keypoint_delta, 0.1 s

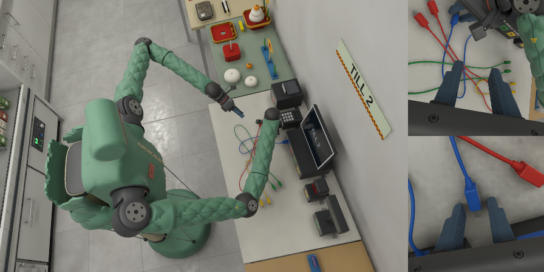R 188 1599 815, 12 99 0, -5 0 100, 29. L -1 1425 855, 68 61 -41, 11 -63 -77, 34. Base. Camera 2468, -13 88 45, 99 15 0

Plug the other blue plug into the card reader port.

R500501499501500502501499502 L500500500 B500500500
